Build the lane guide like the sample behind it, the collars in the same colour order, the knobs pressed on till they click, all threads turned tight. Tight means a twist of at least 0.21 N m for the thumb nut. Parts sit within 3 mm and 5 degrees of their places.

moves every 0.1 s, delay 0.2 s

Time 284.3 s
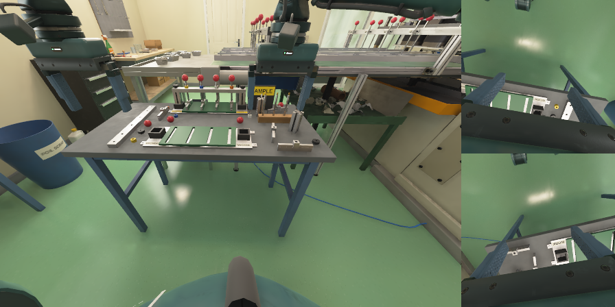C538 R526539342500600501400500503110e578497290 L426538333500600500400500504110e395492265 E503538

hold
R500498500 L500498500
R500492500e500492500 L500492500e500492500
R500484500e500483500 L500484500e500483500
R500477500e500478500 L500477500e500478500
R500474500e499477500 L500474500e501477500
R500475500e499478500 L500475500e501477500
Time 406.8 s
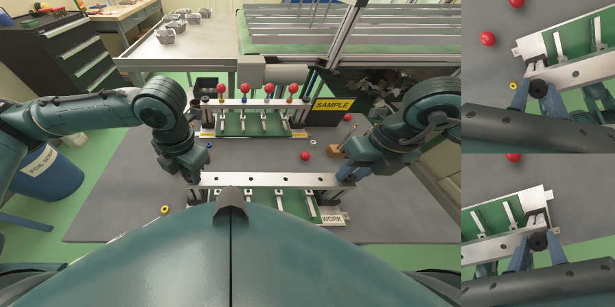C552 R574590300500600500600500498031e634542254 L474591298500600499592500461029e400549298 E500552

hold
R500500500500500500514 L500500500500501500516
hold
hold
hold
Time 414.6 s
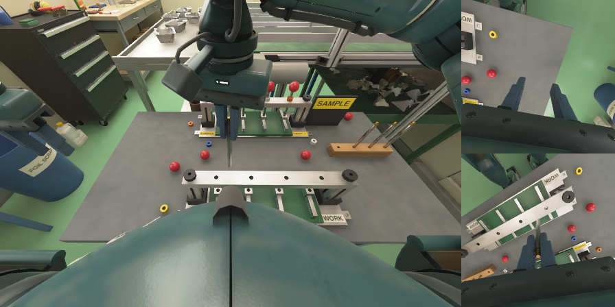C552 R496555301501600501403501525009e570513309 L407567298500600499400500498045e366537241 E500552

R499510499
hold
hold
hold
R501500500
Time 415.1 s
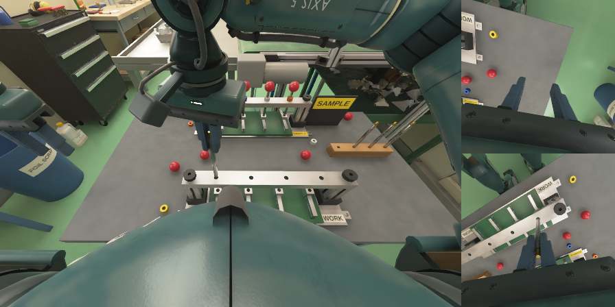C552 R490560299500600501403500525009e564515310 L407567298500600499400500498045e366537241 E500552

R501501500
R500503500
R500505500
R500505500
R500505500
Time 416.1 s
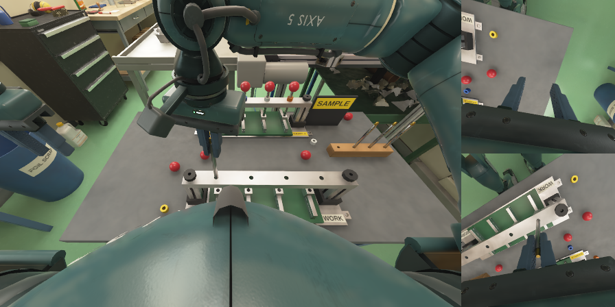C552 R491564298500600501403500525009e564517311 L407567298500600499400500498045e366537241 E500552

hold
R500510500
R500521500
R500529500
R500531500
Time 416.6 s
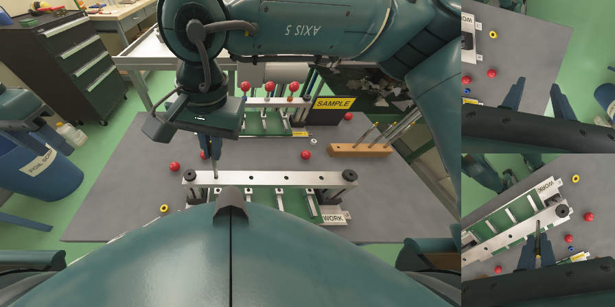C552 R491568299500600501403500525009e564518311 L407567298500600499400500498045e366537241 E500552

R500525500
R500518499
R500513499
R500512500
R500514500
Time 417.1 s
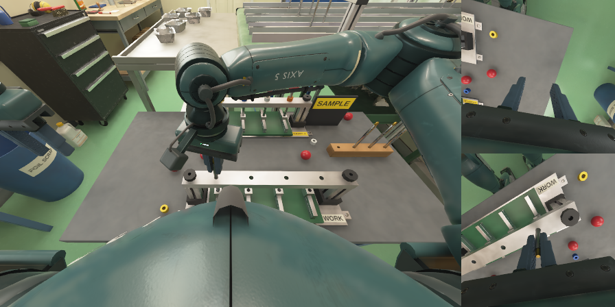C552 R491581298500600501403500525009e564526313 L407567298500600499400500498045e366537241 E500552

R500516500
R500510500
hold
R500500500
hold
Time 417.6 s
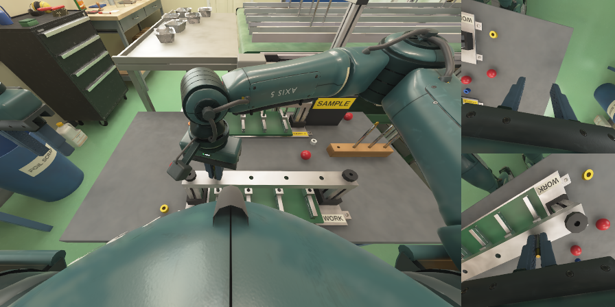C552 R490587298500600501403500525009e564529313 L407567298500600499400500498045e366537241 E500552

R500500500500500500519
hold
hold
hold
hold
hold
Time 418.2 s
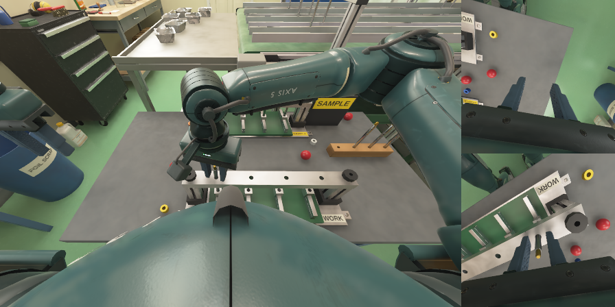C552 R490587298500600501403500525028e564529313 L407567298500600499400500498045e366537241 E500552

hold
hold
hold
R500488500500500500504e502491499
R501475500e503485498
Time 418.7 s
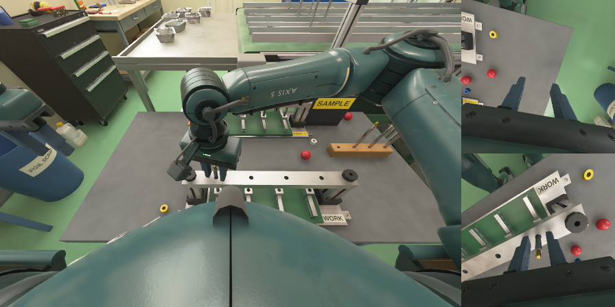C552 R490587298500600501403500525028e564529313 L407567298500600499400500498045e366537241 E500552

R508463503e509479495
R518460507
R535470513
R549486518
R556497520
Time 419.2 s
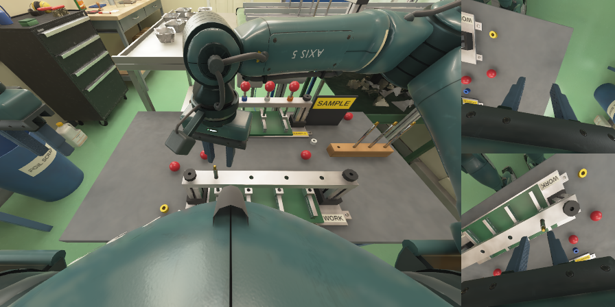C552 R496571301500600501403500525032e568522311 L407567298500600499400500498045e367537241 E500552

R558501521
R558501521
R557501521e548508472
R557501521e544506469
R557501521
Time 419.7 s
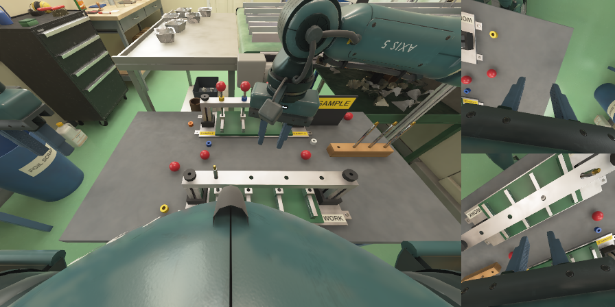C552 R526570312499600501403499525032e597525302 L407566298500600499400500498045e366537241 E500552

R557501521
R557501521
R558501521
R558501521500500500500
R557501521
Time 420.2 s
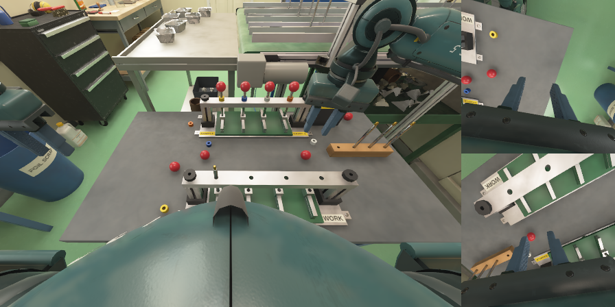C552 R560571325500600501403499525032e620531283 L407567298500600499400500498045e366537241 E500552

R557500522
R557500521e509500484
R557501521
R557501522
R556502521
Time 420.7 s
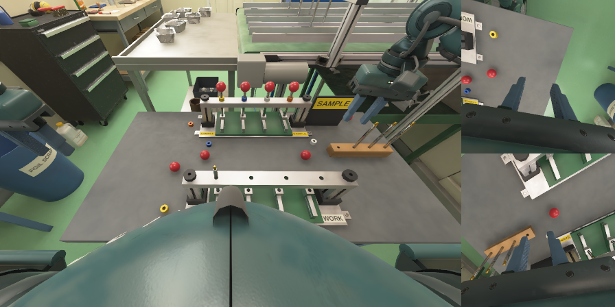C552 R590571337499600500403499525032e626533273 L407567298500600499400500498045e366537241 E500552

R552505520
R545510517
R529517511
R512520506
R502514502
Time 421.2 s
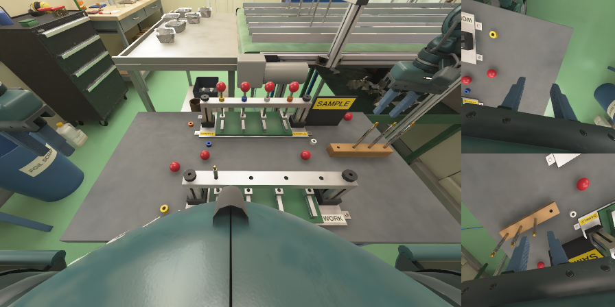C552 R614574346499600500403499525032e626534273 L407567298500600499400500498045e366537241 E500552

hold
R499500500
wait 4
R499500501
hold
hold
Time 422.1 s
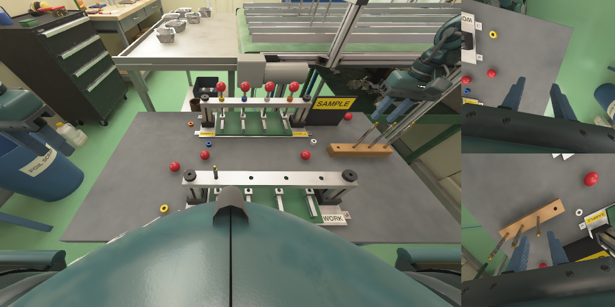C552 R616579347500600500403500525032e627536273 L407567298500600499400500498045e366537241 E500552

hold
R500508500
R500517500
R501524499
R501527499
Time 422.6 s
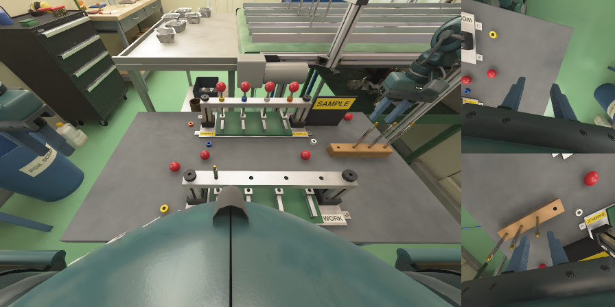C552 R615581347500600500403500525032e627536273 L407567298500600499400500498045e366537241 E500552

R500525499
R500519500
R501510500
R501504500
hold
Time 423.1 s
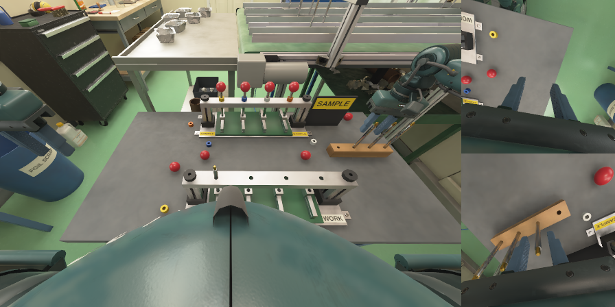C552 R616593347500600500403500525032e627540272 L407567298500600499400500498045e366537241 E500552

hold
R500500500500500500468
hold
hold
hold
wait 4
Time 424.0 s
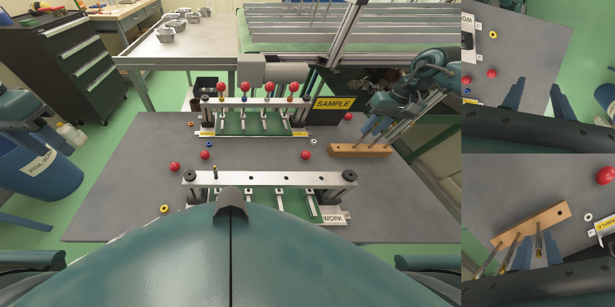C552 R616593347500600500403500525018e627540272 L407567298500600499400500498045e366537241 E500552

R500498500
R500487500
R498474499e500489501 Le500501500
R490463496
R480458491
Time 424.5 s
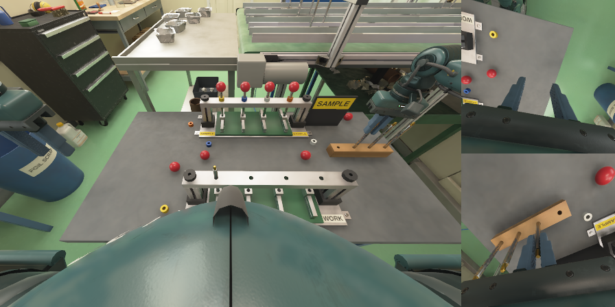C552 R616591347500600500403500525009e627540272 L407567298500600499400500498045e366537241 E500552

R463465484
R450478478
R443485475
R441486474
R441487474
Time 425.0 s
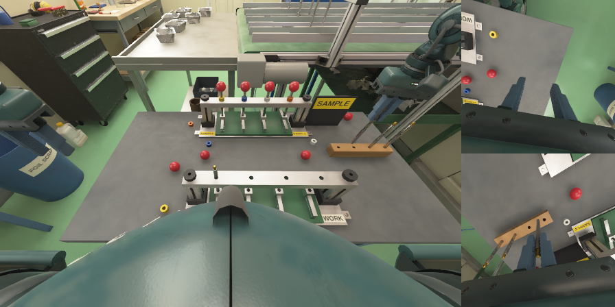C552 R601574340500600501403500525009e628534271 L407567298500600499400500498045e366537241 E500552

R441486474e491491515
R441486475e489488518
R441486474e485486522
R442487474
R441486474
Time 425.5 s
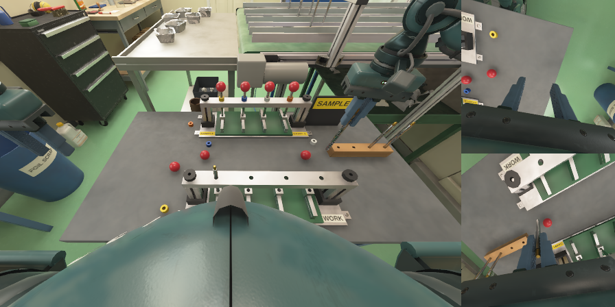C552 R571567326500600501403500525009e624531276 L407567298500600499400500498045e366537241 E500552

R441486475
R440486475
R442486475e461478530
R442486475e456476528
R443490475e453479526
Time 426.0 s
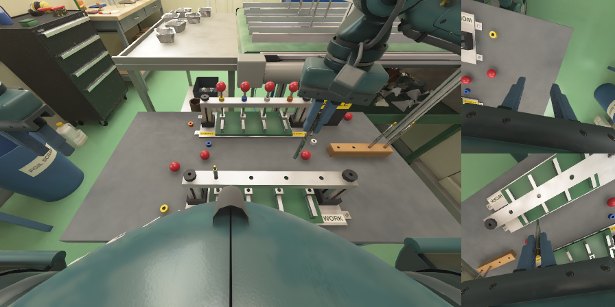C552 R540559311500600501403500525009e610523292 L407567298500600499400500498045e366537241 E500552

R449496478e455483521
R466508485
R484517493
R496514498
R499506500
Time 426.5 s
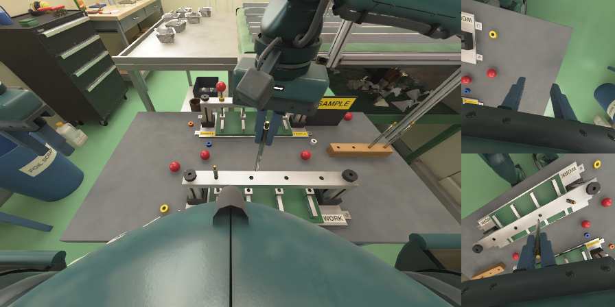C552 R514558299500600501403500525009e588514304 L407567298500600499400500498045e367537241 E500552

hold
hold
hold
R500501500
R500502500499500500500
R500504500
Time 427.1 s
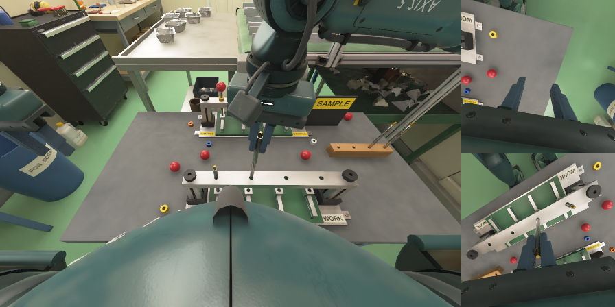C552 R513560299500600500403499525009e588515304 L407567298500600499400500498045e366537241 E500552

R500505500
R500506499
R500506499
R500505500
R500505500
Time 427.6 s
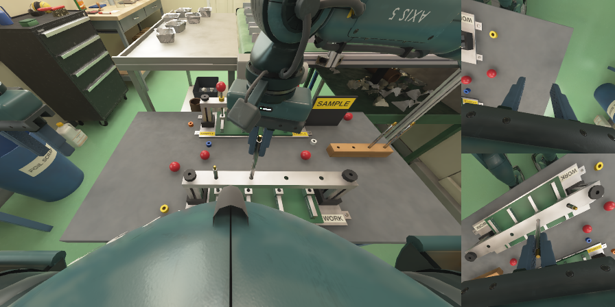C552 R513563298500600500403500525009e588516305 L407567298500600499400500498045e366537241 E500552

R500504500
R500502500
hold
hold
R500510500
R500521500
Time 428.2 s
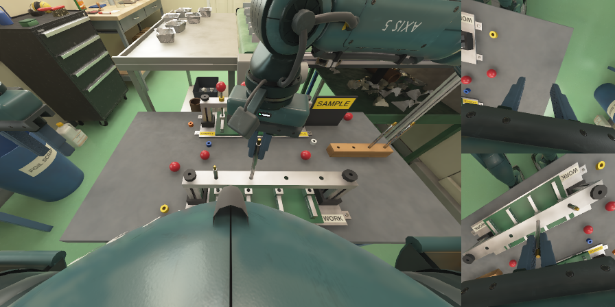C552 R513565299500600500403500525009e588518305 L407567298500600499400500498045e366537241 E500552

R500530500
R500531500
R500525500
R500517500e500506501
R500513500e500502500
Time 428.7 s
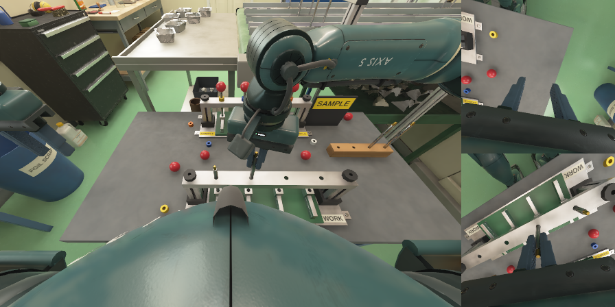C552 R513576299500600500403500525009e588524307 L407567298500600499400500498045e366537241 E500552

R500512500e500505501
R500514500e499509502
R500516499e499509502
R500511500
hold
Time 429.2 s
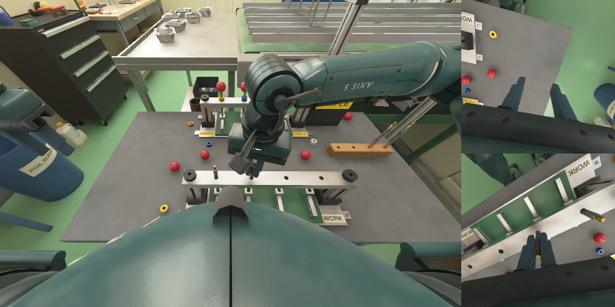C552 R513585299500600500403500525009e588527307 L407567298500600499400500498045e366537241 E500552

hold
hold
R500500500500500500519
hold
hold
hold
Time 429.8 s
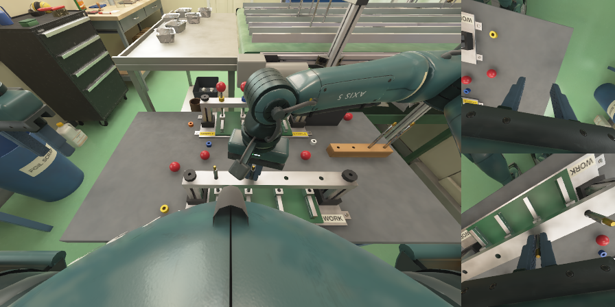C552 R513588299499600500403500525011e588529308 L407567298500600499400500498045e366537241 E500552

hold
hold
hold
hold
hold
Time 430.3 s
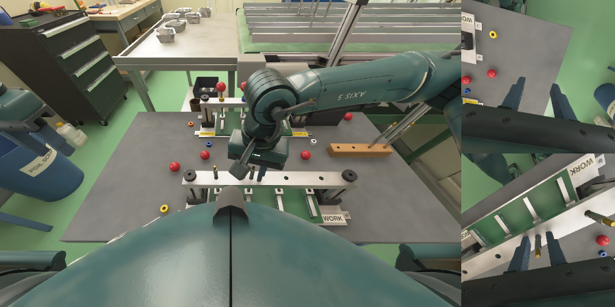C552 R513588299499600500403500525028e588529308 L407567298500600499400500498045e366537241 E500552

hold
hold
hold
hold
hold
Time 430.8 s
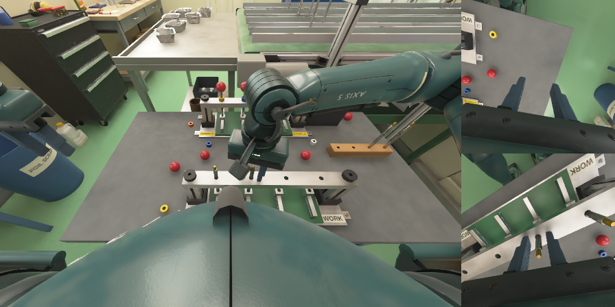C552 R513588299499600500403500525028e588529308 L407567298500600499400500498045e366537241 E500552

hold
R500488500500500500504
R502475500
R509463503
R519460508500501500500
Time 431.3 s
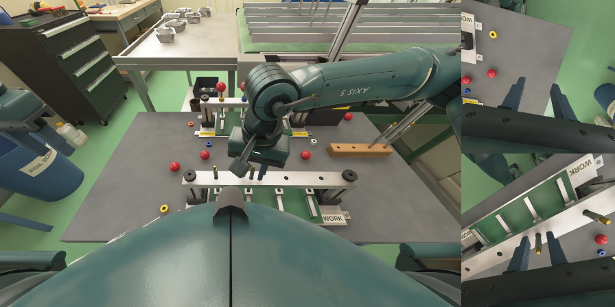C552 R513584299500600500403500525032e588528307 L407567298500600499400500498045e366537241 E500552

R535473514500502500500 L500500500
R550489520500503499500
R557500522500504499500e548509466
R559503523500504500500e545510462
R559503523500504500500
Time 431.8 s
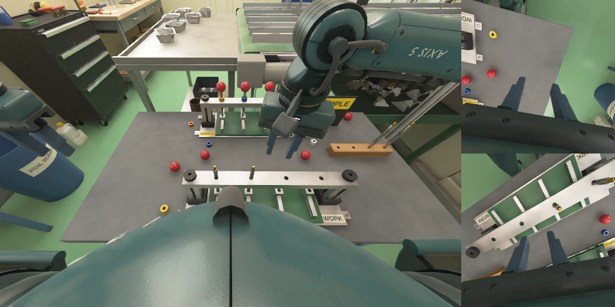C552 R530571306500600500404500528032e602524299 L407567298500600499400500498045e366537241 E500552

R558503523500504499500
R558503523500504499500
R558503523500504499500
R558503523501503499500
R558504523501503499500
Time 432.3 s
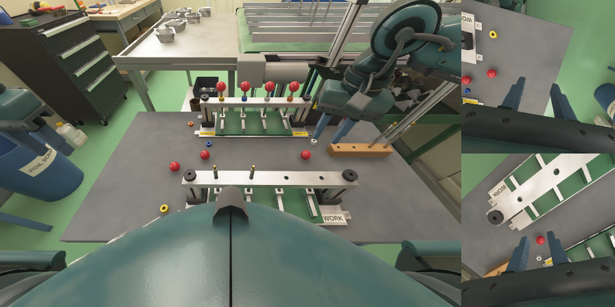C552 R564572320499600499407500536032e624531277 L407567298500600499400500498045e366537241 E500552

R559504524500504499500e510502480
R558503524500504499500
R557502523501504499500
R558503523501504499500
R558503524500504500500
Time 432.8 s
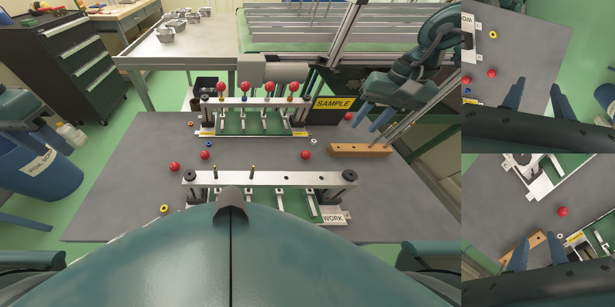C552 R592574331500600500409500541032e629533268 L407567298500600499400500498045e366537241 E500552

R557503524500503500500
R554503522501503499500
R549504520501503499500
R535507516500502499500
R521509511500502499500
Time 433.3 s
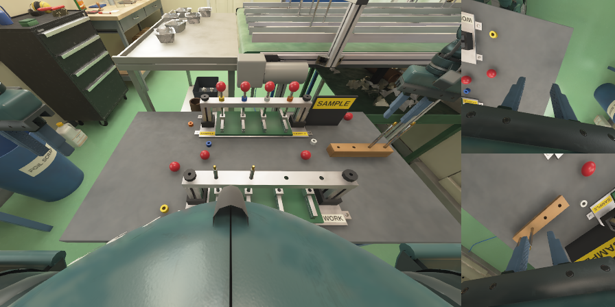C552 R622575343499600500412500547032e628534269 L407567298500600499400500498045e366537241 E500552

R509507506501501499500
hold
hold
hold
R499508500
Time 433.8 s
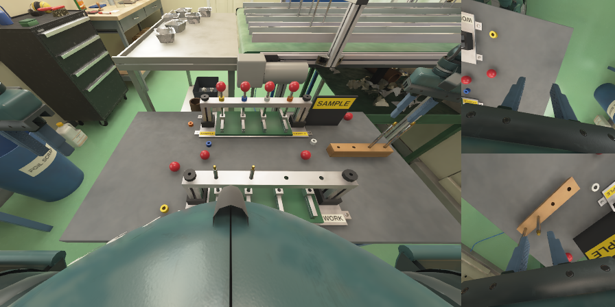C552 R630578347500600500413500549032e627535273 L407567298500600499400500498045e366537241 E500552

R500517500
R500525500
R499528500
R499526500
R500520500e500502500
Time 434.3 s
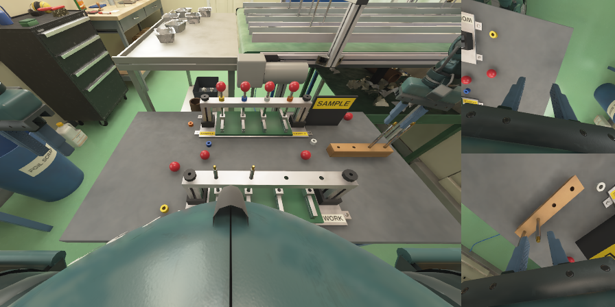C552 R630586347500600500413500549032e627536272 L407567298500600499400500498045e366537241 E500552

R500511500
hold
hold
hold
R500500500500500500468
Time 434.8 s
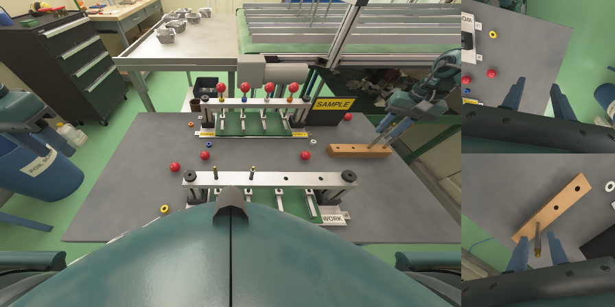C552 R630594347500600500413500549032e627539272 L407568298500600499400500498045e366537241 E500552

hold
R500500500
hold
hold
hold
R500498500
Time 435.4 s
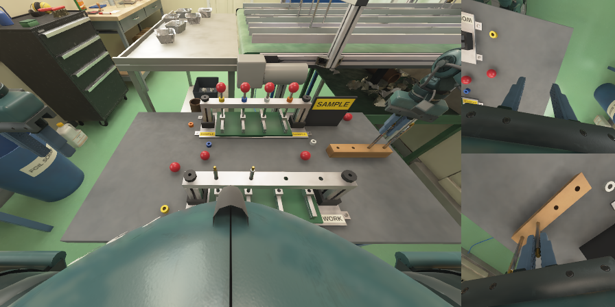C552 R630594347500600500413500549010e627539272 L407568298500600499400500498045e366537241 E500552

R500488500
R499476500
R493463497
R484457493
R467464485
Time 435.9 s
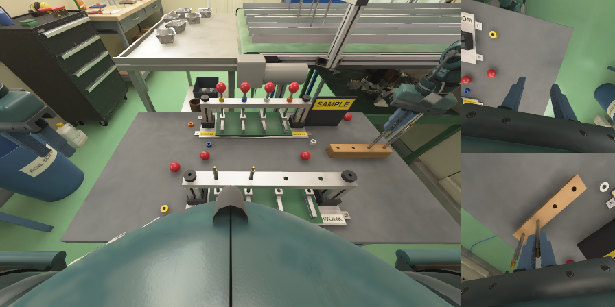C552 R630587347500600500413500549009e627538272 L407568298500600499400500498045e366537241 E500552

R454478478
R447485474
R446486474
R445486474
R445486474e499493500
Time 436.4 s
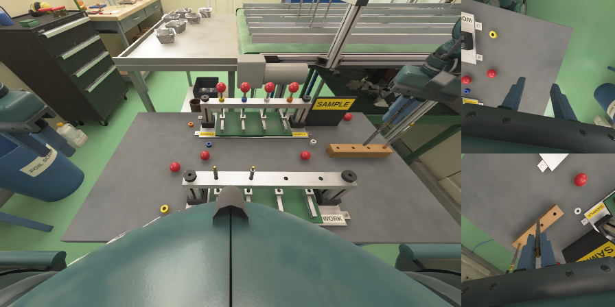C552 R609573337501600501413500549009e630535267 L407568298500600499400500498045e366537241 E500552

R445486474
R445486474
R445486474
R445486474
R445486474
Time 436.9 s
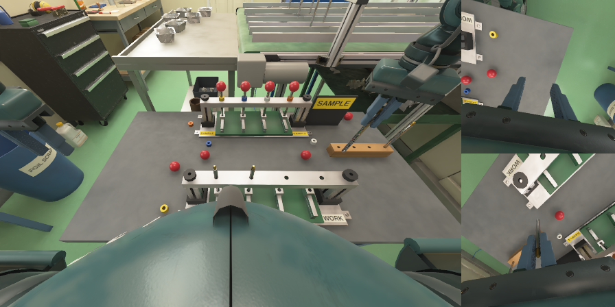C552 R581564322501600501413500549009e629531268 L407567298500600499400500498045e366537241 E500552

R445486474e482482526
R444486473e478478528
R445487474e474478530
R448491476e471480530
R454497478e471482526
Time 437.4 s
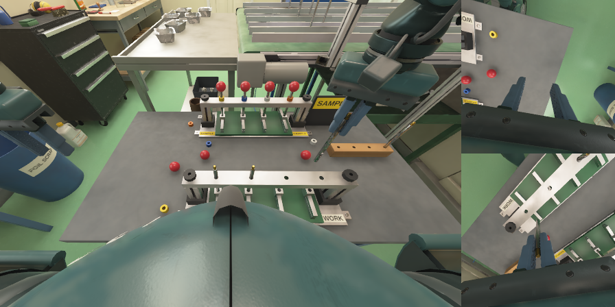C552 R549556306501600501413500549009e618521283 L407567298500600499400500498045e366537241 E500552

R470508486
R485517493
R495514498
hold
hold
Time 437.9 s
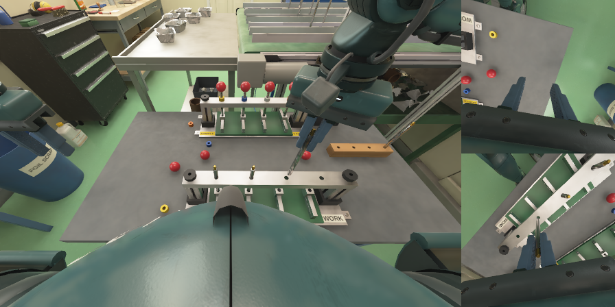C552 R536560299500600501413500549009e609517291 L407567298500600499400500498045e366537241 E500552

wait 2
R500501500
R500503500
R500504500
R500505500
R500506500
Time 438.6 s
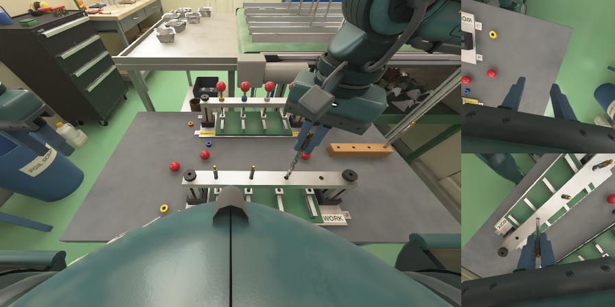C552 R535561299500600501413500549009e609518291 L407567298500600499400500498045e366537241 E500552

R500506500
R500506500
R500506500
R500504500
hold
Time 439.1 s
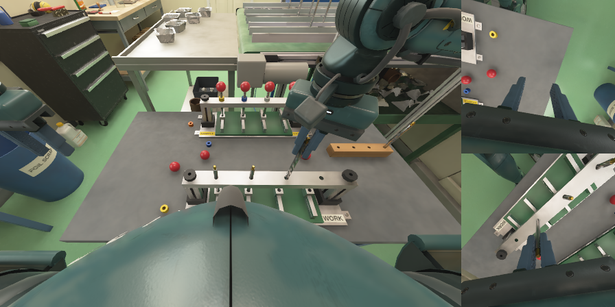C552 R535564299500600500413500549009e609519292 L407567298500600499400500498045e366537241 E500552

hold
R500501500
R500510500
R500520500
R500528500
R500531500
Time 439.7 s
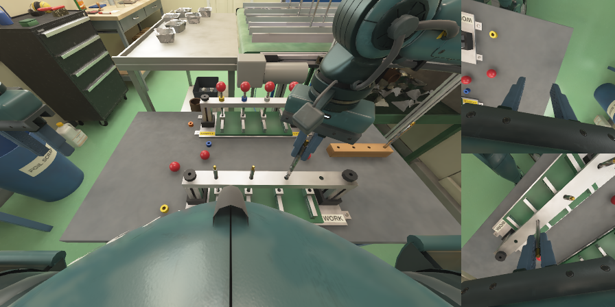C552 R535568299500600501413500549009e610522292 L407567298500600499400500498045e366537241 E500552

R500525500e502509501
R500517500
R500513500
R500513500
R500514500
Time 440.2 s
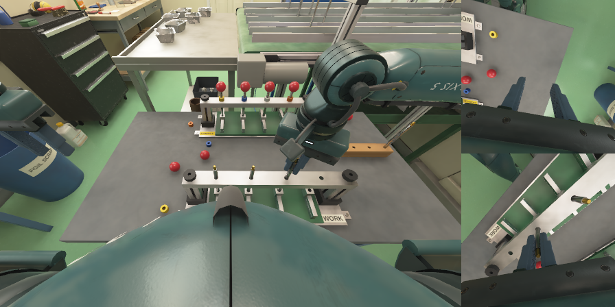C552 R535581299500600501413500549009e610527293 L407567298500600499400500498045e366537241 E500552

R500515500
R500510500
hold
hold
hold
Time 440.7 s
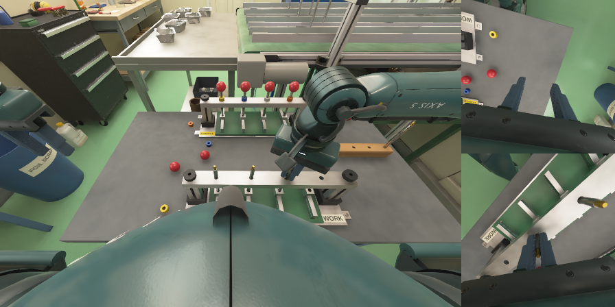C552 R535587299500600501413500549009e610531293 L407567298500600499400500498045e366537241 E500552

R500500500500500500519
hold
hold
hold
hold
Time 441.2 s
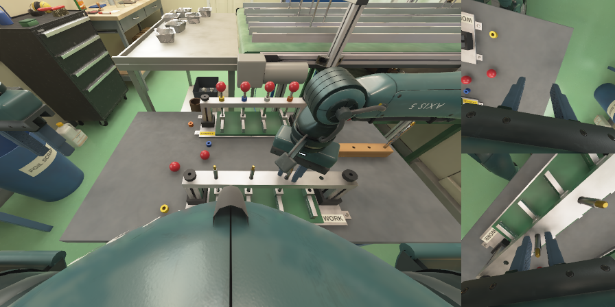C552 R535587299500600501413500549028e610530293 L407567298500600499400500498045e366537241 E500552

hold
R500487500500500500504
R502474501
R510463505500501500500
R522460509
R539473516500503500500
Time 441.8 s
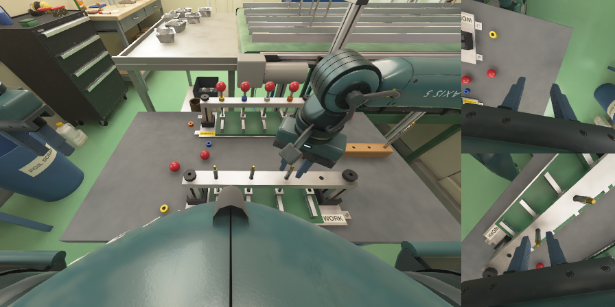C552 R537578300500600501413500549028e612527291 L407567298500600499400500498045e366537241 E500552

R553491522500504500500e532507460
R560502525500504500500e530512458
R560504525500504499500e523512463
R560504526500504499500
R561504526500504499500
